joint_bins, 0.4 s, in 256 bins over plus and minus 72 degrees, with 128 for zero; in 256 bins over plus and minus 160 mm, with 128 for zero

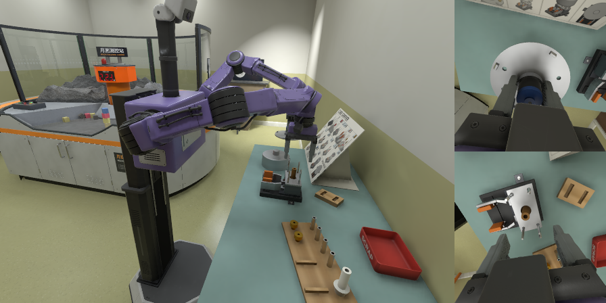R joints 113 8 72 69 -32 -104 3, 550 3 174, 0 -1 -100, 100 -8 0, 76. L joints 149 34 24 96 -21 -82 49, 520 282 180, 0 0 -100, 0 -100 0, 43. Torso joints 724. Base. Camera 466 -782 507, -22 89 -40, 97 24 2

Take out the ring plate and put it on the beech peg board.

119 126 122 130 116 142 123 207 128 128 128 128 128 128 128 90 128 128 128 128
